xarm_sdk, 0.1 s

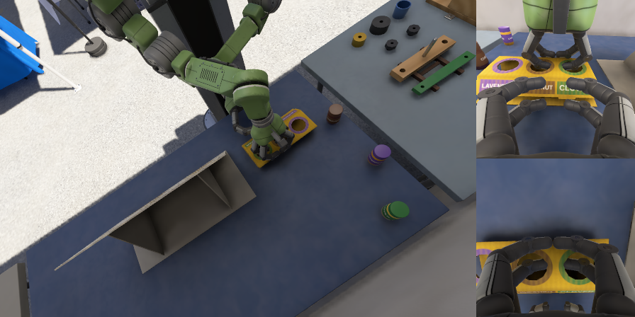R 507 -40 26, 25 2 -97, 5 -100 -1, 0, tips 18 -11 127, 18 5 126, -18 18 129, -18 -19 129. L 412 -44 39, 95 6 -32, 6 -100 0, 26, tips 19 21 131, 18 -21 130, -18 -21 131, -18 21 131. Base. Camera 755 -153 655, -43 0 -90, 49 84 -23
right.set_servo_cartesian([506.8, -40.2, 26.0, -179.5, -14.3, 2.8])
right.set_gripper_position(1)
right.move_thumb(18.4, -11.3, 127.2)
right.move_index(18.4, 4.8, 125.7)
right.move_middle(-18.4, 17.8, 128.6)
right.move_ring(-18.4, -18.7, 128.7)
left.set_servo_cartesian([411.7, -44.1, 38.7, 179.5, -71.3, 4.0])
left.set_gripper_position(178)
left.move_thumb(18.6, 21.4, 130.9)
left.move_index(18.4, -21.1, 130.2)
left.move_middle(-18.4, -20.9, 130.5)
left.move_ring(-18.4, 20.6, 130.6)
base.move(0.0, 0.0, 0.0)

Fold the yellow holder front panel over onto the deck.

right.set_servo_cartesian([506.1, -40.8, 20.4, -180.0, -14.1, 3.4])
right.set_gripper_position(8)
right.move_thumb(18.4, -11.6, 127.7)
right.move_index(18.4, 6.2, 126.8)
right.move_middle(-18.4, 8.8, 125.7)
right.move_ring(-18.4, -9.7, 125.7)
left.set_servo_cartesian([423.3, -43.8, 34.1, 179.3, -75.1, 4.2])
left.set_gripper_position(179)
left.move_thumb(18.5, 21.3, 130.9)
left.move_index(18.4, -21.4, 130.4)
left.move_middle(-18.4, -21.2, 130.3)
left.move_ring(-18.4, 21.1, 130.7)
base.move(-0.1, -0.1, 0.0)
